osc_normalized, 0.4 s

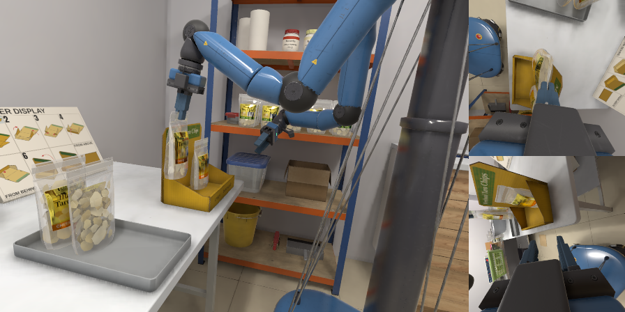R 397 -267 902, 42 68 -60, 0 -66 -75, 40. L 576 140 1040, 18 0 -98, 98 -1 18, 2. Base. Camera 235 842 1092, 23 -95 -21, -97 -25 8

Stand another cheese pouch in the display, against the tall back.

[0.000, 0.000, 0.000, 0.000, 0.000, 0.000, 0.15, 0.022, -0.398, -0.004, 0.010, 0.016, -0.010, 1.00, 0.000, 0.000, 0.000]
